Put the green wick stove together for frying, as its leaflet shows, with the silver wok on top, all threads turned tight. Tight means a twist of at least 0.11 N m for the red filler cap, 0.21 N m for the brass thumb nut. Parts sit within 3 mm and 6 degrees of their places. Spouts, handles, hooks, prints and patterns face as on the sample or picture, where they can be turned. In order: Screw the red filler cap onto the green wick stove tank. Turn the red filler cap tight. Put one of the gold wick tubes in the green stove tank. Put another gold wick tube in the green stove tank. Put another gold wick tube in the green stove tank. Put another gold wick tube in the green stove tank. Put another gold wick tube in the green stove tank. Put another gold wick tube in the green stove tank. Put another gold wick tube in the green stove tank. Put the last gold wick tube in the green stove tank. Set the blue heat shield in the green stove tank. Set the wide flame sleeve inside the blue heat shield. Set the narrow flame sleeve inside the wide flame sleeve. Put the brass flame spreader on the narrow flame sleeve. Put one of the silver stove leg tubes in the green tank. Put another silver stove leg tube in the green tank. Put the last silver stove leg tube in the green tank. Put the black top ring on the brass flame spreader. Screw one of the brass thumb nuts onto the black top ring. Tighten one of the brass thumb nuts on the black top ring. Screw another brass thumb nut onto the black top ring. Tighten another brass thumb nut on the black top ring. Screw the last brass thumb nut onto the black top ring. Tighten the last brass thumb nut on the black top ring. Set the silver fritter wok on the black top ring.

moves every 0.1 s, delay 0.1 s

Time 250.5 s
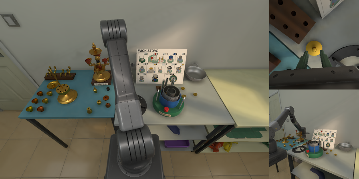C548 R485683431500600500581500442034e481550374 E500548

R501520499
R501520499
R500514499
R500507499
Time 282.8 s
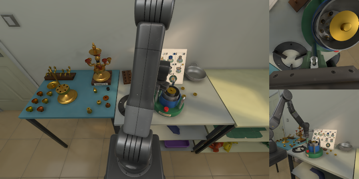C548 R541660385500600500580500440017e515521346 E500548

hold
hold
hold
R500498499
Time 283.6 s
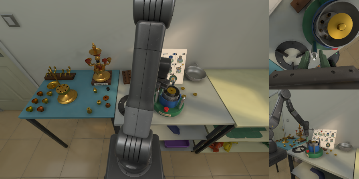C548 R541654385500600500580500440028e514519342 E500548

R486476497500501500500
R473491496500503500500
R462506496500504500500
R455517495500505500500
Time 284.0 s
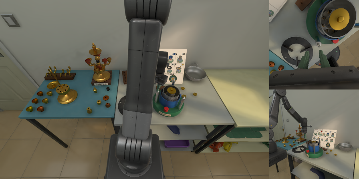C548 R533646384500600500578500438031e510513334 E500548

R453523494500505500500
R454524494500505500500
R455524494500505501500
R455524494500505501500
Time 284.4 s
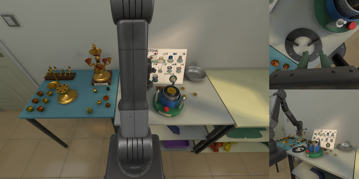C548 R513656382501600500574499432031e500515338 E500548

R455525494500505501500
R458526495500504501500
R466525495500503501500
R475522496500503500500
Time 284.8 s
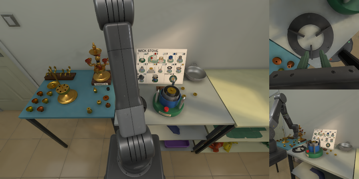C548 R495667380500600500569500427031e488521346 E500548

R486517498
R496512499
R500507499
R501502499
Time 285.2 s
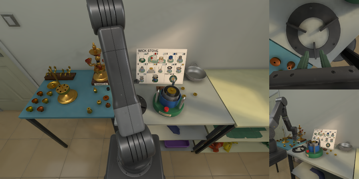C548 R489674379501600500567499426031e481527352 E500548

hold
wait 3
R501499499
R502499499
hold
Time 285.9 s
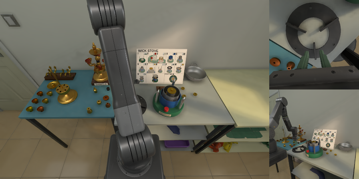C548 R490674379500600500567499426031e481527353 E500548

hold
hold
R500513499
R500526499
R500534499
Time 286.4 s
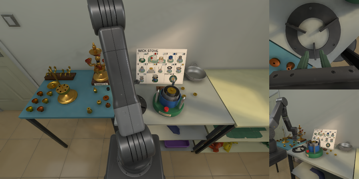C548 R490676379500600500567500426031e480529355 E500548

R500535499
R500529499
R500518499501500501500
R500508499
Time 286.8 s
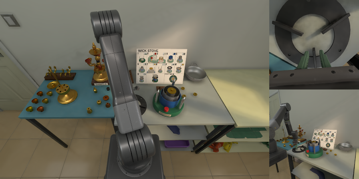C548 R490691379501600499567499426031e476541366 E500548

hold
hold
R501499499500500500469
hold
hold
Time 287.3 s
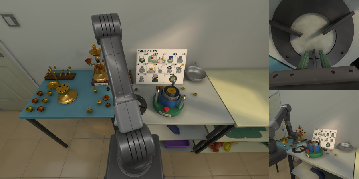C548 R490693379500600500567500426031e476543368 E500548

hold
hold
hold
R500498499
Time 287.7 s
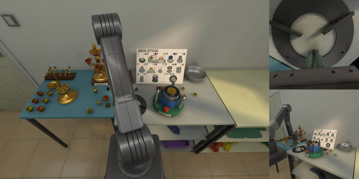C548 R490693379500600500567500426008e476543368 E500548

R501489500500499500500
R503478500
R505470500501499500500
R506467500501498500500
